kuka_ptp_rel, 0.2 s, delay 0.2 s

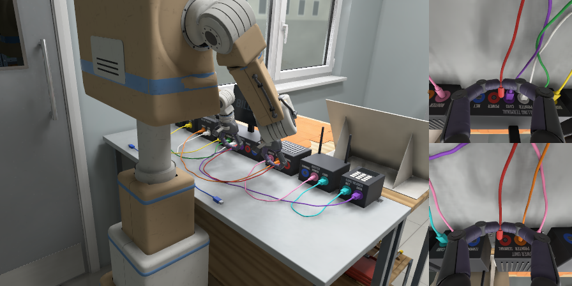R joints 32 7 -42 73 -54 -73 8, 432 -127 856, 29 -3 -96, 9 100 0, 1, tips 0 -10 130, 0 8 131. L joints 29 3 -41 72 -40 -78 -4, 430 102 855, 29 4 -96, -12 99 1, 1, tips 0 10 130, 0 -8 131. Torso joints 645. Base. Camera -464 -813 1373, 61 70 -36, 76 -65 2

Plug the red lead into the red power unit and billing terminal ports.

R: PTP_REL {A1 1.20, A2 -0.27, A3 -1.76, A4 -2.95, A5 2.24, A6 2.54, A7 -2.22}
R: GRIP(0.0)
R: SET_index({index_x 0.0, index_y -1.1, index_z -1.0})
L: PTP_REL {A1 1.27, A2 -0.22, A3 -1.62, A4 -2.98, A5 1.34, A6 2.66, A7 -1.47}
L: GRIP(0.0)
L: SET_thumb({thumb_x 0.0, thumb_y -1.2, thumb_z -1.0})
L: SET_index({index_x 0.0, index_y 1.0, index_z -1.0})
